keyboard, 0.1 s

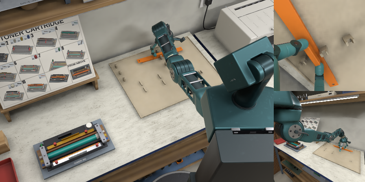R 171 1220 1153, -1 100 0, -55 -1 -84, 106, tips 0 -31 151, 99 57 134, -34 20 153. Base. Camera 1252, 2 80 60, 100 -3 0

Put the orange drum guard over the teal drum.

> r1 x15
